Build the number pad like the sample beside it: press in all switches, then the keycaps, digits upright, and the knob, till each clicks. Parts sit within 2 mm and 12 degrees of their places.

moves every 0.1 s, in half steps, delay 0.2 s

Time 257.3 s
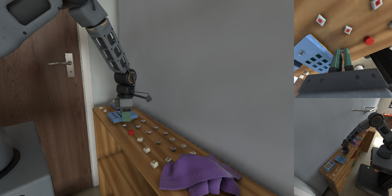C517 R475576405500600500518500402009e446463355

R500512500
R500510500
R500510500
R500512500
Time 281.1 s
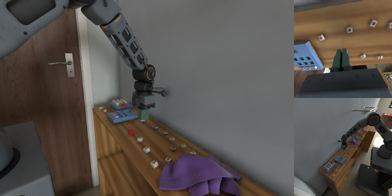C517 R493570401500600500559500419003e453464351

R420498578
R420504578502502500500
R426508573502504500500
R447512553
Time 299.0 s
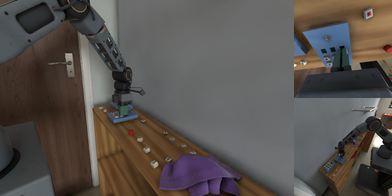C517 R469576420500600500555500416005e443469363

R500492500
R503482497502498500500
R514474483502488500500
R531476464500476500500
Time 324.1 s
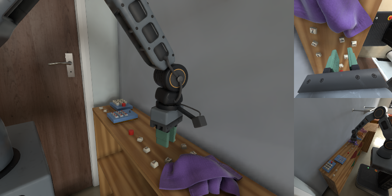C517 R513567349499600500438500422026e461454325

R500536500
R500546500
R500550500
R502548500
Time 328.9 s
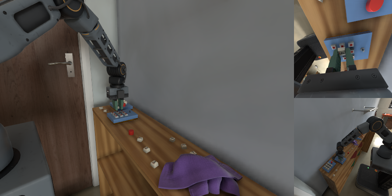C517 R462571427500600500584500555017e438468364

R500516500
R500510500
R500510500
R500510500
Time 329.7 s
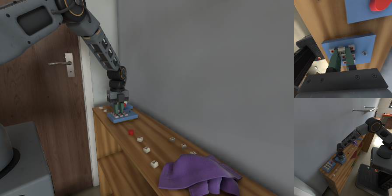C517 R462575427500600501584500555017e439470365

hold
hold
R500512498
R500504498496500499510
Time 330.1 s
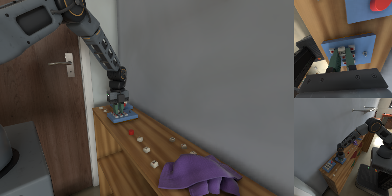C517 R462576427500600501584500555017e439471366

R500502498498500500504
hold
hold
hold
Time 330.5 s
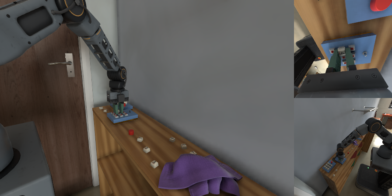C517 R462576427500600501584500555017e439471366

R500500500
R500498500
R500484500
R501468496500502500505
R510466482500510500500
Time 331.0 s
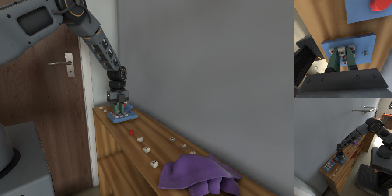C517 R462575426500600500584500555021e439471366

R523472462500520500500
R538480435500534500500
R549484411500548500500
R556488400500554500500
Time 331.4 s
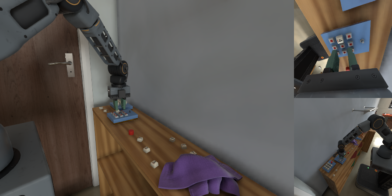C517 R465568421500600500589500545026e440465361

R559494399498556500500
R556500402498554500500
R558502401500554500500
R556506400500554500500
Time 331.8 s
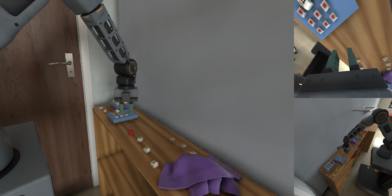C517 R478566399500600500600500505026e444457350

R553512406498552500500
R538514433498538500500
R523514462500522500500
R510510484
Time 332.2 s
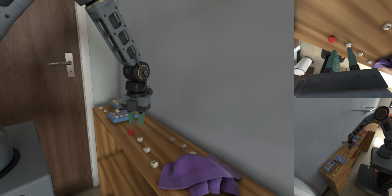C517 R490568378500600500594500466026e450453340

R503504495
R500500500498500500500
hold
hold
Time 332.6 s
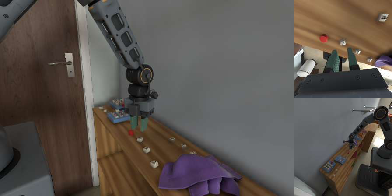C517 R492570375500600500592500460026e452454338

R502510500
R502520500
R501530502
R501536502
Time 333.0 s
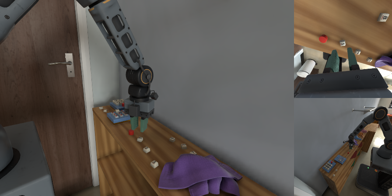C517 R492571375500600500592500460026e453454338

R500540500
R500538498
R500530500
R500520500
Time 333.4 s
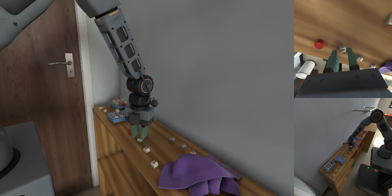C517 R492579375500600500592500460026e456458342

R500512500
hold
R500502500
R500502500500500500474
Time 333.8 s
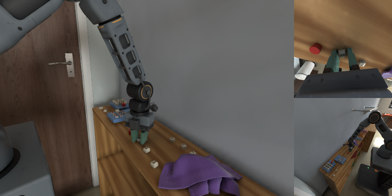C517 R492583375500600500592500460026e458461344

R500500500
hold
hold
hold
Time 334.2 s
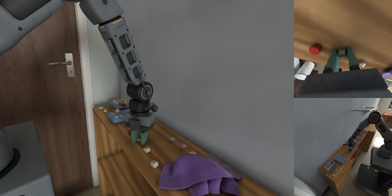C517 R492583375500600500592500460022e458462344

hold
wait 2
R500486500
R500472502500498500500
R493462511500494500500
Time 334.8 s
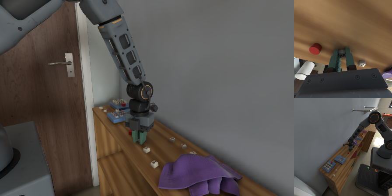C517 R492583375500600500592500460017e458462344

R484458523500486500500
R469456552500468500500
R455460578500452500500
R448470593500446502500
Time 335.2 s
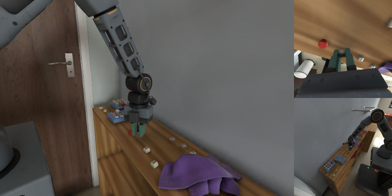C517 R490576377500600500594500465017e454457342

R447480596500444502500
R445490596502444500500
R445496596502444500500
R447500596500444500500
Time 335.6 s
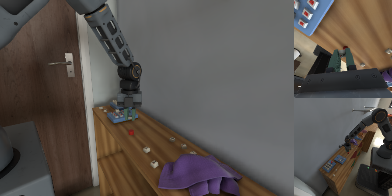C517 R480569397500600499600500504017e446457349

R448506593500444500500
R462512565502460500500
R479512538502478500500
R492508517502490500500
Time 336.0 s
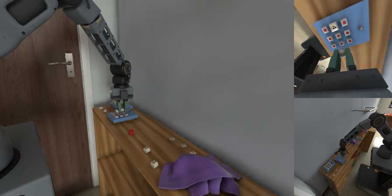C517 R467569418500600499589500546017e441463359

hold
hold
hold
hold
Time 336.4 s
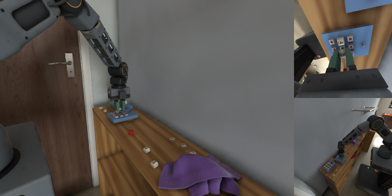C517 R464571423500600500583500556017e440466362

hold
R500508500
R500518500
R500516500
R500510500
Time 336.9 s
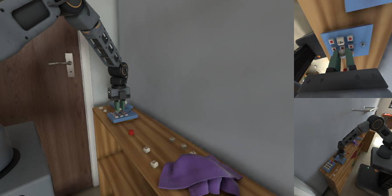C517 R464571423500600500583500555017e440467362

R500508500
R500510500
R500512500
R500514498
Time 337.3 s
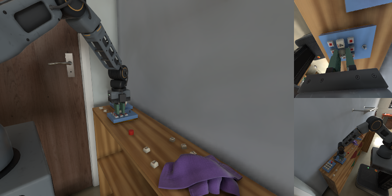C517 R464574423500600500583500555017e440468363

R502520499
R500526498
R500526498
hold
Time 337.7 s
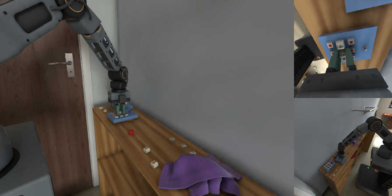C517 R464575423500600501583499555017e441469364

hold
hold
R502512499
R502504499498502500510
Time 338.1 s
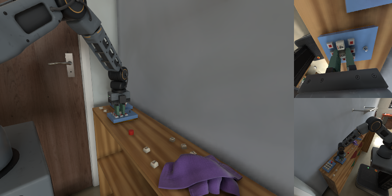C517 R464576423500600501583500555017e441469364

R502502499498502500504
hold
R502502499500500500500
hold
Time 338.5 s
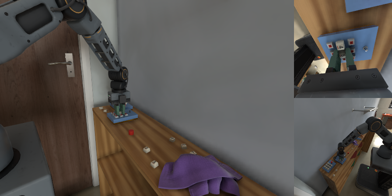C517 R464576423500600500584500555017e441469364

hold
hold
hold
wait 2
R500498498
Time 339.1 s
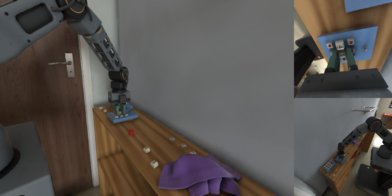C517 R464576423500600500584500555021e441469364

R500478498
R497458503500502500505
R482462516500512500500
R465478535500524500500
R443488559500538500500
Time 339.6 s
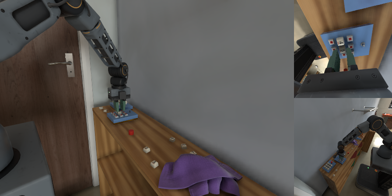C517 R464570423500600500585500553021e440467362

R426494573500552500500
R416500579500558500500
R421504576500554500500
R442510556500540500500
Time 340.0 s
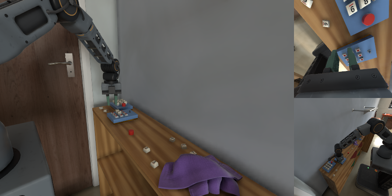C517 R450568437500600500597500523026e434470367

R466512531501524502500
R487506513501512502500
hold
hold
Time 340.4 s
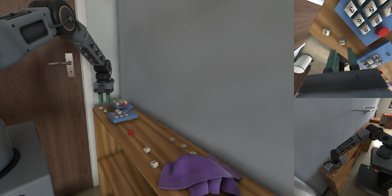C517 R439570447500600500600500496026e428478374

hold
hold
R500510500
R500520498
R500530498
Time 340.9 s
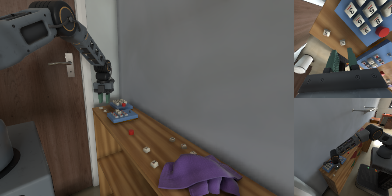C517 R439570448500600500600500496026e427479374

R500536500
R502542500
R500540500
R500530500
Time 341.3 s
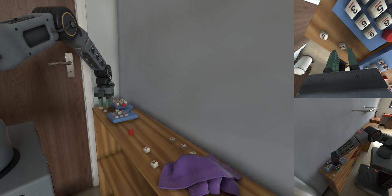C517 R439577447500600500600500496026e428482375

R500518500
R500510500
R500506500
hold
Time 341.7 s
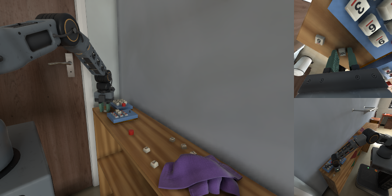C517 R439583447499600500600500496026e428486377

hold
R500500500500500500474
hold
hold
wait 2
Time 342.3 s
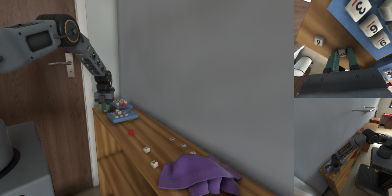C517 R439583447500600500600500496026e428486377

hold
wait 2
R500486500
R502472499
R508460492500496500500
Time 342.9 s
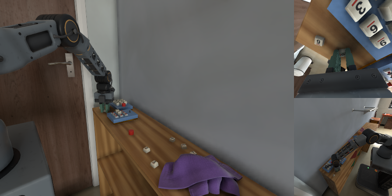C517 R439583447500600500600500496017e428486377

R519456480500488500500
R541454458500474500500
R562458436500462500500
R573468425500458500500
